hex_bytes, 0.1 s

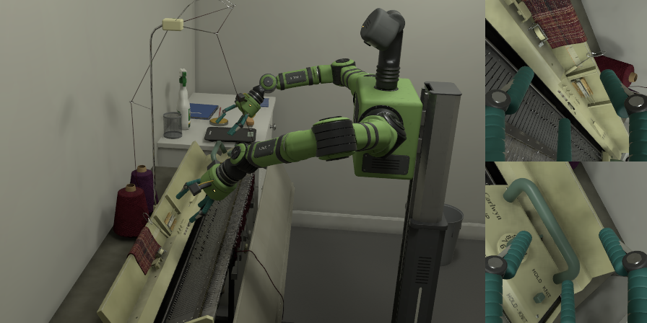R -42 759 2214, -66 68 -32, -74 -67 9, 72. L -122 750 1538, -63 73 27, -74 -67 9, 72. Camera 874, 1 37 93, 100 -2 0

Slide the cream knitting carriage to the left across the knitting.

7DF7B484A8008008004A280E7B58508008008004BE
